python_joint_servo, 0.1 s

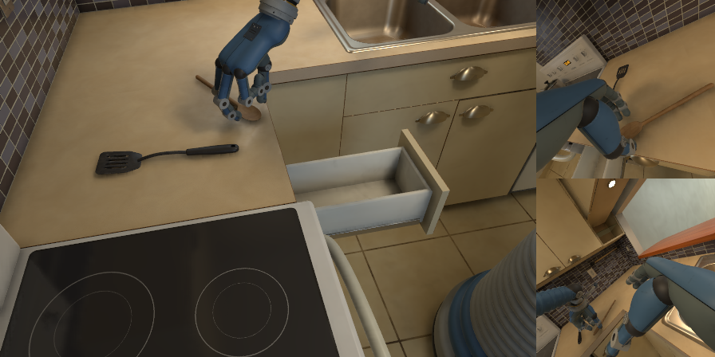R joints 125 39 20 117 -48 43 49, 730 -142 1151, 28 88 -38, 96 -24 15, 154, tips 26 -17 196, 37 167 199, 7 168 200, -22 168 194. L joints 95 -15 -19 27 -19 -68 96, 920 264 955, -1 1 -100, -26 -97 0, 65, tips 26 -29 198, 42 -120 200, 11 -120 199, -19 -65 107. Torso joints 362. Camera 360 912 1535, 44 -55 -71, -82 -57 -5
right.servo_j([2.188, 0.677, 0.349, 2.043, -0.839, 0.744, 0.852])
right.gripper.move(0.154)
right.move_thumb(0.026, -0.017, 0.196)
right.move_index(0.037, 0.167, 0.199)
right.move_middle(0.007, 0.168, 0.200)
right.move_ring(-0.022, 0.168, 0.194)
left.servo_j([1.654, -0.260, -0.324, 0.477, -0.329, -1.184, 1.671])
left.gripper.move(0.065)
left.move_thumb(0.026, -0.029, 0.198)
left.move_index(0.042, -0.120, 0.200)
left.move_middle(0.011, -0.120, 0.199)
left.move_ring(-0.019, -0.065, 0.107)
torso.move(0.362)

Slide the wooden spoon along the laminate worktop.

right.servo_j([2.186, 0.675, 0.351, 2.042, -0.839, 0.745, 0.852])
left.servo_j([1.600, -0.258, -0.340, 0.412, -0.343, -1.201, 1.684])
left.move_index(0.042, -0.120, 0.199)
left.move_middle(0.011, -0.121, 0.199)
left.move_ring(-0.019, -0.064, 0.106)
